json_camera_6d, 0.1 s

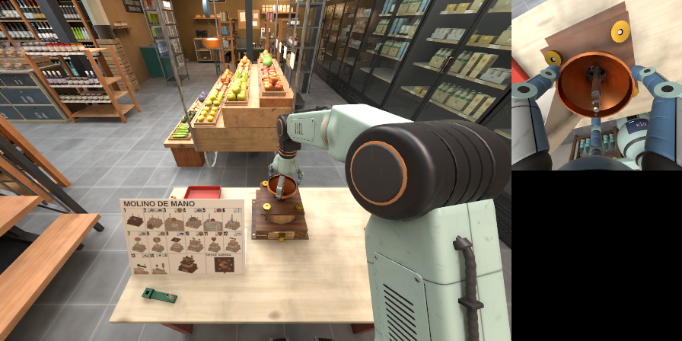R 106 57 673, 0 75 66, 64 51 -57, 109, tips 0 -66 148, 54 29 147, -53 29 147. Base. Head 0 41. Camera 717, 0 -75 -66
{"arm": {"position": [0.106, 0.057, 0.673], "rotation": [0.766, -0.427, 0.481, 0.643, 0.508, -0.573], "gripper": 0.109, "thumb": [0.000, -0.066, 0.148], "index": [0.054, 0.029, 0.147], "middle": [-0.053, 0.029, 0.147]}, "base": [0.000, 0.000, 0.000], "head": [-0.001, 0.722]}

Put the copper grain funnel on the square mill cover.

{"arm": {"position": [0.106, 0.059, 0.674], "rotation": [0.766, -0.427, 0.481, 0.643, 0.509, -0.572], "gripper": 0.094, "thumb": [0.000, -0.053, 0.149], "index": [0.037, 0.019, 0.147], "middle": [-0.037, 0.018, 0.147]}, "base": [0.000, 0.000, 0.000], "head": [-0.002, 0.722]}
